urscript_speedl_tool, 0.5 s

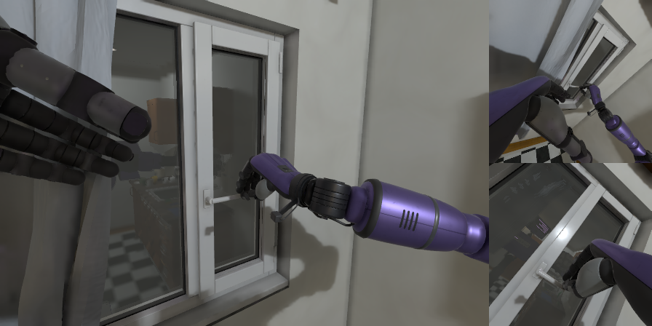R 1 232 842, -45 59 67, -33 -81 49, 0, tips 26 71 217, 36 91 220, 7 90 219, -22 92 213, -48 96 191. L -139 11 286, 82 47 33, 44 -14 -89, 168, tips 26 19 216, 37 -182 218, 7 -183 219, -22 -184 213, -49 -181 180. Camera 1739, 0 16 99, 100 -1 0

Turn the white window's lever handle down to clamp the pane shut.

speedl(in_tool([-0.002, 0.021, 0.077, 0.00, 0.00, 0.00]), a=5) # right
rq_move(255) # right
set_thumb([0.000, 0.000, 0.000]) # right
set_index([0.000, 0.000, 0.000]) # right
set_middle([0.000, 0.000, 0.000]) # right
set_ring([0.000, 0.000, 0.000]) # right
set_little([0.000, 0.000, 0.000]) # right
speedl(in_tool([0.000, 0.000, 0.000, 0.00, 0.00, 0.00]), a=5) # left
rq_move(0) # left
set_thumb([0.000, 0.000, 0.000]) # left
set_index([0.000, 0.000, 0.000]) # left
set_middle([0.000, 0.000, 0.000]) # left
set_ring([0.000, 0.000, 0.000]) # left
set_little([0.000, 0.000, 0.000]) # left
